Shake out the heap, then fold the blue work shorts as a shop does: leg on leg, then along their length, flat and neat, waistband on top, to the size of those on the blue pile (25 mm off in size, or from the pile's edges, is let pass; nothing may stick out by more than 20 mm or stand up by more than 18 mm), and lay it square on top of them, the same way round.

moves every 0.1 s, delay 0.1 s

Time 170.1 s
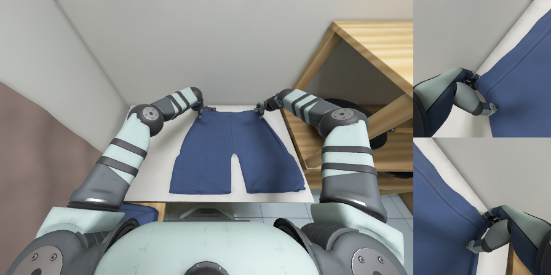C558 R575652387500600496501504600056t513505605i518574605m503573605r489574602e586572302 L490652388500600495499495400056t512495604i517426606m503426605r489426602e458575309 E500557

R499498500t500498500i500501500m500504500r500502500 L498498499t500501500i500499500m500499500r500499500
Rt500495500i500504500m500507500r500505500 Lt500505500i500496500m500496500r500496500
R499497499t500498500i500502500m500502500r500502500 L499498499t500502500i500499500m500499500r500499500
R499497499t500495500i500505500m500504500r500505500 L499498499t500505500i500496500m500496500r500496500
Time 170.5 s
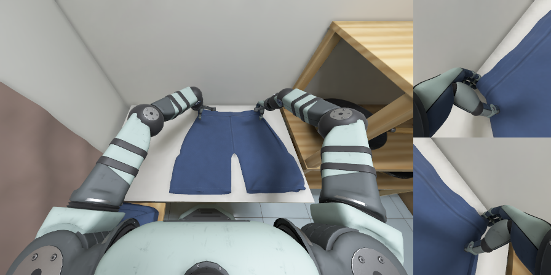C558 R575652387500600496501504600065t513500605i518578605m504579605r489579602e585572302 L490652388500600495499495400063t512498604i517423606m503423605r489423602e458575309 E500557

R499496500t500493500i500507500m500506500r500507500 L499497499t500507500i500493500m500494500r500493500
R499490499 L499490498t500507500i500492500m500492500r500492500
R499483498i500503500 L499483497t500505500
R499478497 L498478496
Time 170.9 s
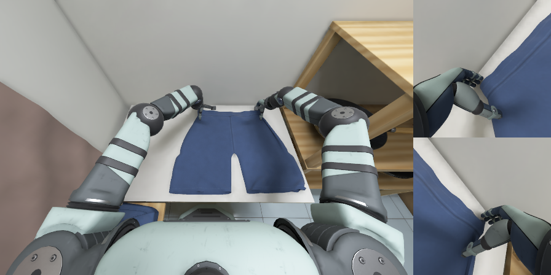C558 R575648387500600496501504600079t513494605i518585605m503585605r489585602e586569301 L490648388500600495499495400079t512506604i518414605m503415605r489415602e458572309 E500557

R500478496 L498478496
R500478497 L498478497
R499480496t500501500i500499500m500499500r500499500 L499480497t500498500m500501500r500501500
R497483493t500505501i500498500e505494496 L497484496500504500500i500499500
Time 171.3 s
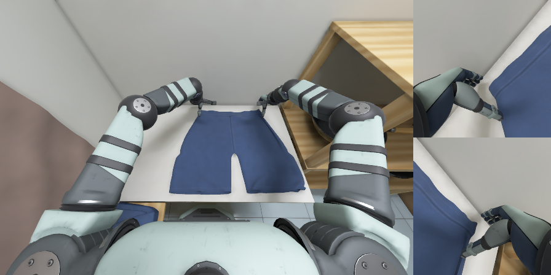C558 R575640387500600496501504600078t513494605i518585606m503585605r489585602e588564300 L490640387500600495499495400079t512506604i518415605m503415605r489415602e455566309 E500557

R496487488t500501500i500499500 L495489494501508500500t500491502i500503501m500503500r500503500
R495488483t500503501i500498500m500499500r500498500 L492491493501511499500t500499500i500499500m500502500r500502500
R493485481501500500500t500512501i500493501m500496500r500497500 L491490493501514499500t500498500i500502500m500504500r500504500e473495500
R492484479502500500500t500501500i500498500m500497500 L490489492501516499500t500500499e473493499
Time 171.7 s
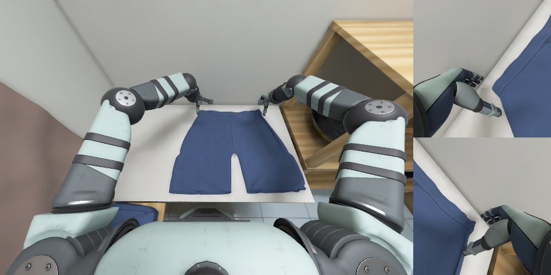C558 R574635382500600496501504600073t513497605i518582606m503584605r489584602e591561297 L488636386500600496487496401073t512502605i518416606m503417605r489417602e449562309 E500557

R492484478t500503500i500498500r500496500 L490489491501517499500t500498499i500503499m500504500r500504500e475492498
R492484477501500500500t500516500i500490501m500494500r500497500 L491488491502517499500t500497499i500504498m500503500r500503500e477491497
R493484477501500500500t500497499i500500499m500497500 L491489492502516500500t500492501i500499500m500503500r500503500e479494496
R493484478501500500500t500496499i500502499m500499500r500498500 L491489492501516500500t500499500i500497499m500501500
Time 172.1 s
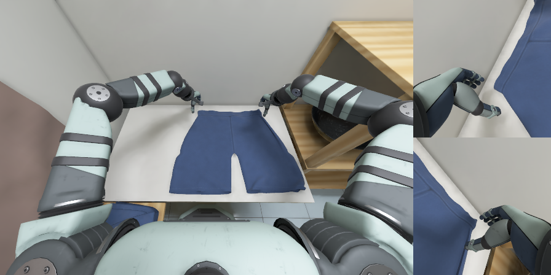C558 R571628372500600499501501600054t513509606i518574606m504578605r489579602e600555290 L484631383499600499461498408064t513498604i517421606m503422605r490422602e435557308 E500557

R493485480501500500500t500502500i500499500m500497500r500497500 L491489493501515499500t500498500i500501499m500504500r500503500
R494487483t500495499i500500499m500499500r500499500 L492491494501513499500i500505499r500503500
R495490486501500500500t500498499m500499500r500499500 L493493494501510499500
R497494492t500509500i500494500m500496500 L496495496500506500500t500496500i500503500
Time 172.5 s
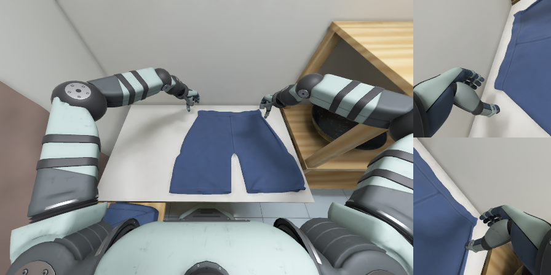C558 R569623365500600500501500600061t513502605i518576605m504577605r489577602e603552285 L481628381500600500444500417059t513496605i517423605m503425605r490425602e429555306 E500557

Rt500497499i500501500m500499500 L498498498500502500500t500489500i500506501m500503500
R499499499t500499500i500500501 Lt500501500i500502500m500500501
Rt500495499i500503500m500502500 Lt500504500m500499500
Lm500499500 B501501500
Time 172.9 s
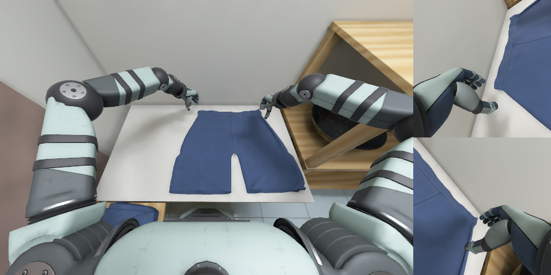C558 R568623365500600500501500600059t512504605i518575606m504575605r489577602e603552285 L481628380500600500443500418053t513492605i517427606m503426606r490425602e428554306 E500557

B507507500
B516516500
B523522500
B521520500
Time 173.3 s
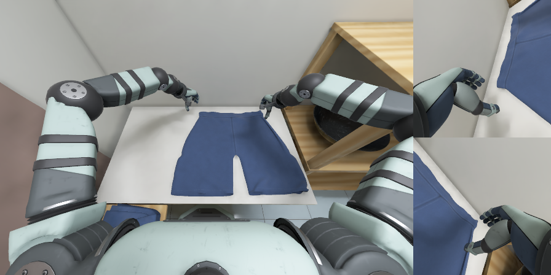C558 R568623366500600501501499600061t512502604i518576605m504576605r489577602e602552287 L480627381500600500443500418057t512496605i517426605m503426605r490425602e428555307 E500557

B511511501
hold
hold
hold
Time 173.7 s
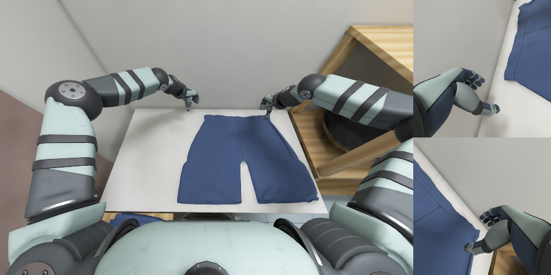C558 R569622364500600501501499600061t512502604i518576605m504576605r489577602e604552284 L481627380500600500443500418057t512496605i517426605m503426605r490425602e428554306 E500557

hold
hold
hold
L500498498
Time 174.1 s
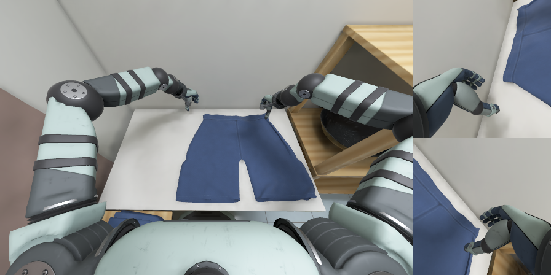C558 R568623365500600500501500600061t512502604i518576605m504576605r489577602e604552285 L481628380500600500443500418057t512496605i517426605m503426605r490425602e429555306 E500557

hold
hold
hold
R492501493500497500500 L500501499501502500500
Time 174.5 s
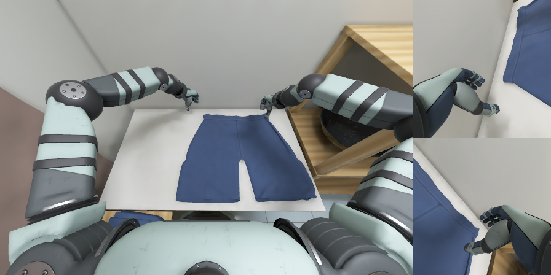C558 R568623365500600501501499600061t512502604i518576605m504576605r489577602e603552285 L481627380500600500443500418057t512496605i517426605m503426605r490425602e429554306 E500557

R485502486500493500500r500499500 L502502498501504500500
R481503481499491501500 L503502497502505501500
R479503480499490501500t500501500 L504502498503506501500i500501500
R477504478499489501500m500499500 L505503498503507501500t500499500
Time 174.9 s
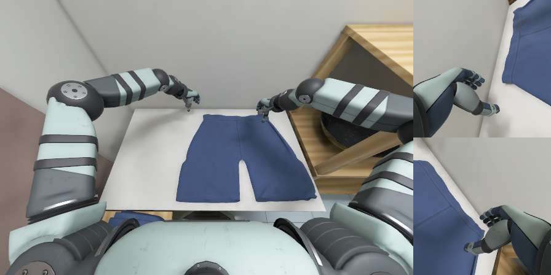C558 R561624358499600500489500599061t512502604i518576605m504576605r489576602e605552283 L482628380499600503437502422057t512496605i517426605m503426605r490425602e429555306 E500557

R475505476499488501500i500499500r500499500 L504505498502508501500m500501500r500501500
R473506474499487501500 L505504498503508501500
R471506473499487501500t500501500m500499500 L505504498503508501500
R470506471499486501500 L506504497503509501500
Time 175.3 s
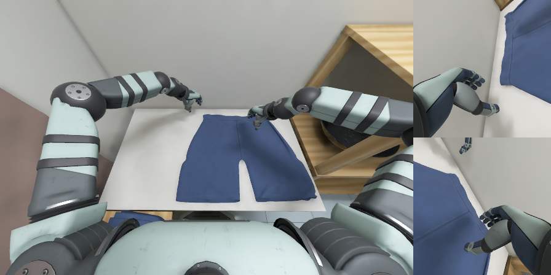C558 R551627348499600498472501596060t513503604i518575605m504575605r489576602e606552282 L485631380498600507429503430056t513495605i517427605m503427605r490426602e430556307 E500557

R468506470499485501500t500501500i500499500m500499500r500499500 L505505497503509501500
R467507469499485501500e496505506 L505505497503509501500
R466507469499484501500t500501500m500499500r500499500e496505507 L506505498503509501500t500499500i500501500m500501500r500501500
R466507468499484501500i500499500e495505508 L506505498504510501500t500496500i500503500
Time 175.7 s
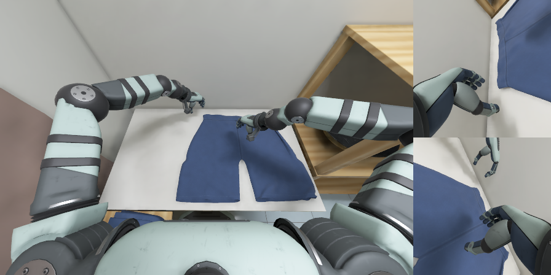C558 R537630336498600497451502587058t513504604i518574605m504575605r489575602e605553284 L487633379497599511420504440055t513495605i517427605m503427605r490426602e431557307 E500557

R466507467499484501500t500501500m500499500r500499500 L507505497504510501500t500499500i500501500
R465507467499484501500t500501500 L506506496504510501500
R464506467498483501500t500502500i500499500m500499500r500499500 L507505497504510501500r500501500
R464507467498483501500t500505500i500498500 L507506498503511501500
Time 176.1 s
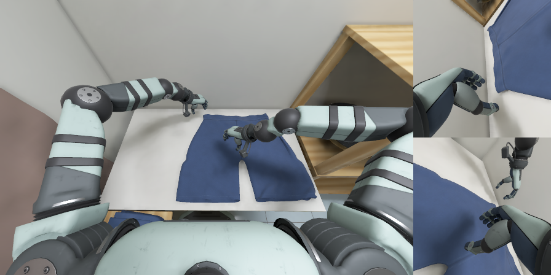C558 R523633323498600495432502573056t513505604i518574605m504574605r489574602e601554289 L490635379497598517412506453053t513493605i517428605m504427605r490427602e432559308 E500557

R464507466499483501500t500501500i500499500m500499500r500499500 L506506498503511502500
R465507466499483502500 L506506497504510502500t500499500m500501500
R465507467499483502500t500499500i500499500m500499500r500499500 L507504497504510501500i500501500
R466507467499484501500 L506505497504510501500t500496500i500503500m500501500
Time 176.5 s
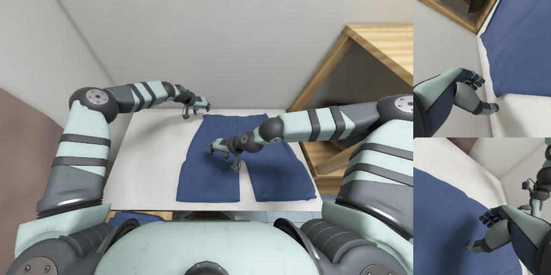C558 R510636311498600493418502557054t513507604i518573605m504573605r489573602e595554294 L493638378498598522406506465053t513493605i517428605m504428605r490428602e434560308 E500557

R466507468499484501500t500501500m500499500r500499500e471510519 L506505498503510501500t500499500i500501500r500501500
R467507469499485501500 L506506497503509501500
R468507470499485501500r500499500 L506505497503509501500m500501500
R470506471499486501500m500499500 L505504497503509501500
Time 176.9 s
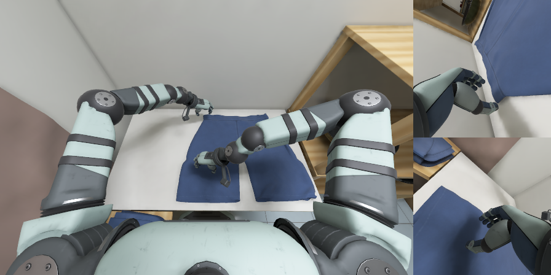C558 R495640296499600491406502535052t513507604i518572605m504572605r490572602e579558303 L496641378500596527402505481050t513492605i517430605m504429605r490428602e436563309 E500557

R471506472499486501500t500501500i500499500r500499500 L505504498503508501500
R473506474499487501500 L505504498503508501500
R474505476499488501500m500499500r500499500 L506504498503508501500r500501500
R476504477499489501500 L505503498503507501500
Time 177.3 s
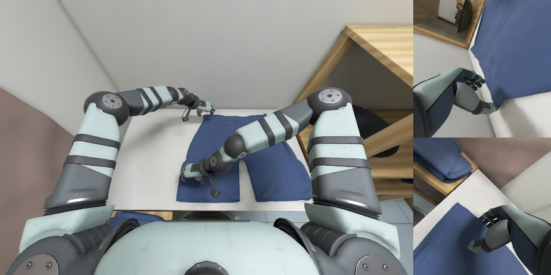C558 R485642287499599489402501518051t513508604i518571605m504571605r490572602e569560307 L498642378501595531400504491050t513492605i517430605m504429605r490428602e438564310 E500557

R478504478499489501500 L504503498503506501500
R481504481500490501500 L503503498502506501500
R484504484500492501500 L504502498501505501500
R490502490
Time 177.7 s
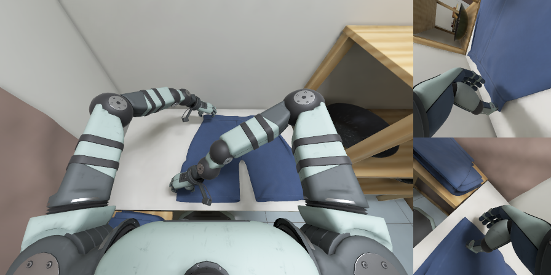C558 R475644278500599488400500502050t513508604i518571605m504571606r490571602e556563309 L500644378503594533400503501050t513492605i517430605m504429605r490429602e441566310 E500557

L501500498501501500500
R500499499500500500500
hold
hold
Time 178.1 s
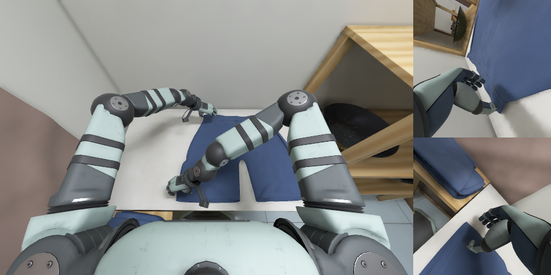C558 R474644277500599488400500501050t513508604i518571605m504571606r490571602e554563309 L500644377504594534400503502050t513492605i517430605m504429605r490429602e441566310 E500557

hold
hold
R501500500
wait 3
R500503499e504507501 L501502499
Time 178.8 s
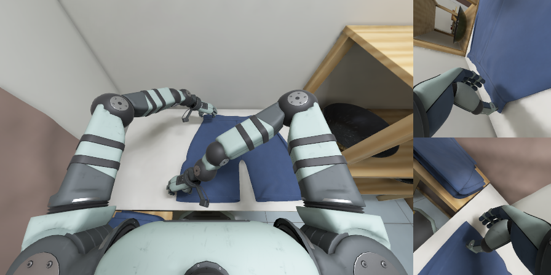C558 R474644277500599488400500501050t513508604i518571605m504571606r490571602e555564309 L500644377503594534400503502050t513492605i517430605m504429605r490429602e441566310 E500557

R500506498 L501505500
R500509498 L501509500
R500510498 L501510501
R500512498 L501511501
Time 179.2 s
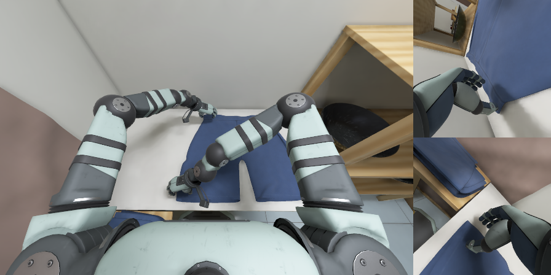C558 R474647277500599488400500501050t513508604i518571605m504571606r490571602e555567310 L501647378503594534400503502050t513492605i517430605m504429605r490429602e442569310 E500557

R500512498 L501511501
R500512499 L501511501500499500500
R500511499 L501511500
R500509499 L501509500
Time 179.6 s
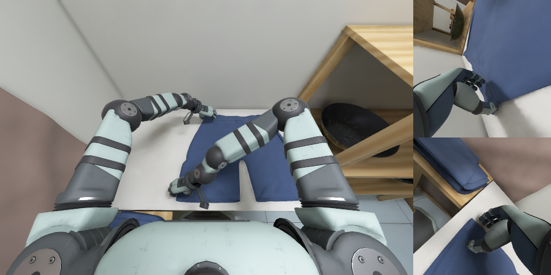C558 R474652277500599488400500501050t513508604i518571605m504571606r490571602e554571310 L501652379503594534400503502050t513492605i517430605m504429605r490429602e444573311 E500557

R500508498 L501507500
hold
hold
R501502499
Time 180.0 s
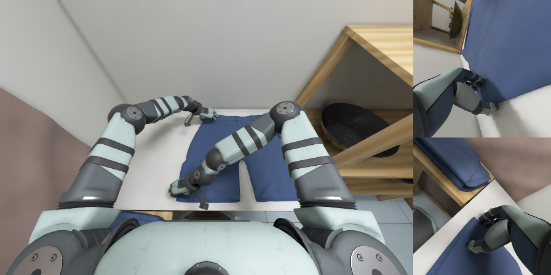C558 R474654277499599488400499501050t513507604i518571605m504570605r490571602e554573310 L501655379503594534400503502050t513492605i517430605m504429605r490429602e445575311 E500557

Rt500501500
L500500500
L500501500i501500500
Rm500501500 L500502499
hold
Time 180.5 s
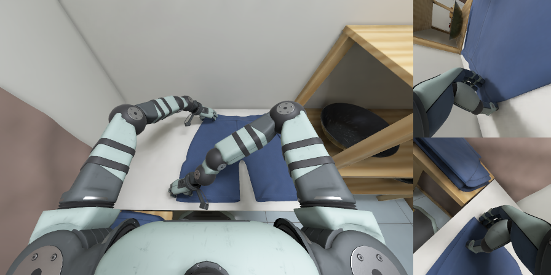C558 R474654277499599488400499501050t513508604i518571605m504570605r490571602e554573310 L501655380503594534400503501050t513492605i518430605m504429605r490429602e445576311 E500557

Rm500501501
hold
Rt500501501
Rt500503501i500498500m500499501r500498500 Lt500499500i500502501m500502500r500502500
R502502499t500506500i500497500m500499500r500496500 L501501498t500494499i500504500r500504500
R504502499t501521497i500490499m500495499r500495500 L502501498t501480497i500512499m500506499r500506500
R505502499t503535490i500482497m500490498 L502502499t503465491i500521496m500511498r500505500
R504502499t505543482i499475493m500484496r500495500 L502502499t504460483i500526493m500515496r500506500
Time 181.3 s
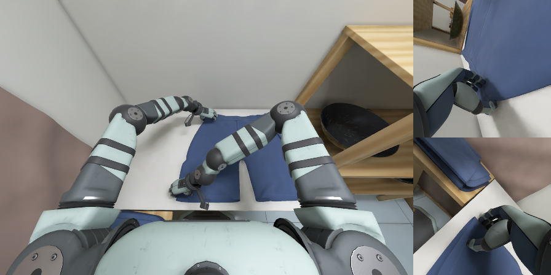C558 R475654277500599488400500501034t513519604i518564605m503567605r490567602e555573310 L502655380504594534400503502032t513480603i517436605m504434605r490434602e446576311 E500557

R503501499t503528487m500485497r500493500 L502501499t503474488m500513497r500508500
R504501499t501511495i500490497m500491499r500493500 L502501499t501489496i499512497m500508499r500508500
R505501499t500502500i501493499m500497500r500495500 L502501498t500498500i499508499m500503501r500504500
R505501499t499489505i501500501m500501501 L503501498t499510505i500501501m500499502r499500500
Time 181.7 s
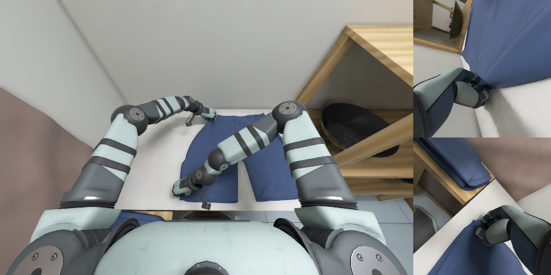C558 R476654277499599488400499501000t515542597i517554603m503555603r490560602e556573310 L503655380504594534400503501002t515460598i517447603m503445603r490443602e447576311 E500557

R505501500t498480507i500505502m500503502 L503501499t498518506i500495502m500496502r500498500
R505501500t498482506i500504502m500501502r500498500 L504502499t498516505i500496501m500498501r500501500
R505501500t499487503 L503502499t499512503i500495502r500501500
R506502500t499497501i500499500m500501501r500498500 L503502498t500501501i501498501m500502500
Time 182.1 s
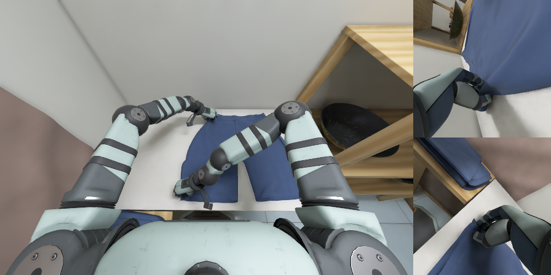C558 R477654277499599488400499501019t513525604i518557605m503557604r490558602e558573310 L504655380503594534400503501020t513477604i517446604m503443605r490443602e448577311 E500557

R506502499t500500501i500497500m500497501r500497500 L503502498t500494499i501499500r500504500
R506502499t501512497i500493498m500498499r500495500 L504502498t501482495i500505498m500504498r500506500
R505503499t503525490i499485495m500494498r500495500 Lt503471488i500513496m500508497r500506500
R505502499t505536480i499478490m500490496r500496500 L503502498t505465479i499519492m500511495
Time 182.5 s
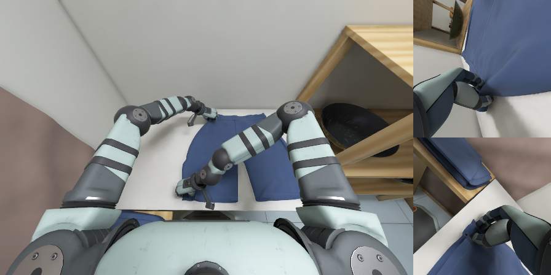C558 R479654277499599488400499501010t513530603i517551604m504554604r490554602e559572310 L505655380503594534400503501007t513468602i517450603m503446604r489447602e449577311 E500557

Lt504472483
Rt504526484i499482492r500498500 Lt504475485i501517493m501507497r500501500
Rt503524486i498483493r500497500 Lt505478488i503516494m501506498r500502500
Rt504528482i497480491m501490496r500497500 L500501499t505472482i502520491m501508497
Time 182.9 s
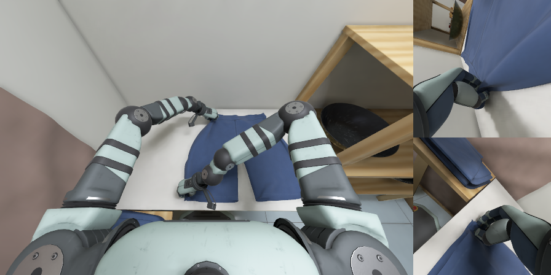C558 R480654277499599488400499501002t514536601i520550604m503552603r490551602e560572310 L506655380504594534400503502002t513463601i517449604m504449603r489450602e449577311 E500557

Rt504530481i496479490m501489496r500496500 Lt505471481i500522490m500510496r500502500
Rt504530480
Rt504531480i497477489m500489496 Lt506470480
Rr500497499 Li501523490m501510496r500501500
Rt504531479m500488495 Lm501511496
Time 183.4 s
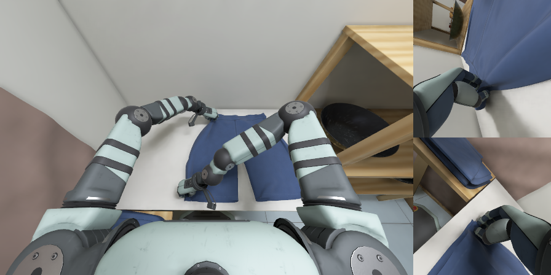C558 R480654277499599488400499501001t514537602i518550605m503550604r489547603e560572310 L506655380504594534400503502001t513463601i516449604m504450604r489452602e449577311 E500557

R501502500t504532478i498475488r500497499 Lt505469479i500524489r500502500
Lm500511495
Rt505532478 Lm500512495r500502500
Ri498475487m501488495
R501501499r500498500 Lt505468478
R501498499 L500500498i498524488
R500494500t505533478m502488494r500498500 L501497498t504467478
